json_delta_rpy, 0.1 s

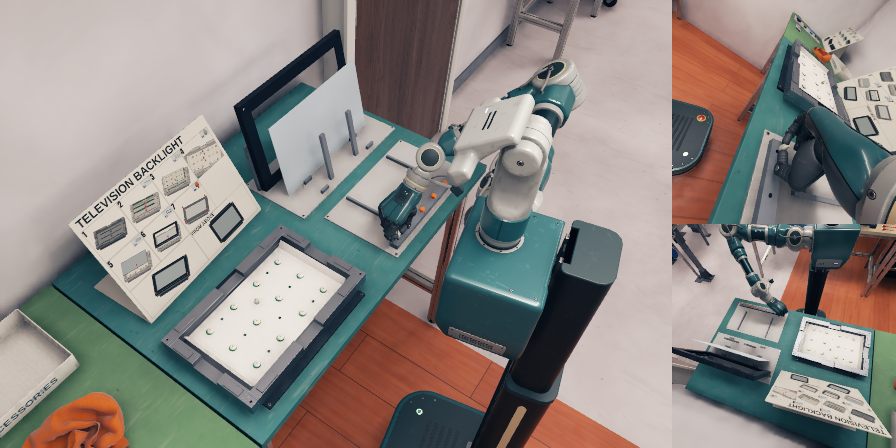R 296 -241 26, 2 9 -100, 36 93 9, 2, tips 17 34 106, 18 57 108, 7 44 66, -10 41 59, -22 41 54. Base. Camera 29 692 1205, 27 -59 -76, -91 -42 -1

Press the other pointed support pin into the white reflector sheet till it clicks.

{"arm": {"grip": 0.00}}
